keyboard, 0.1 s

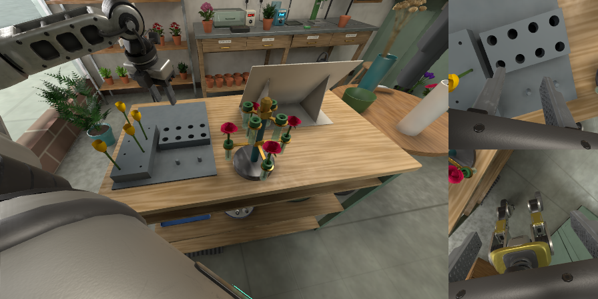R 227 62 122, 0 100 0, 87 0 -50, 110. L -184 265 451, 8 97 21, 94 0 -34, 43. Base. Head 30 48. Camera 484, 0 74 67, 100 0 0

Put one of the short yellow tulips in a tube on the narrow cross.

L> a22 f5 s3 q3
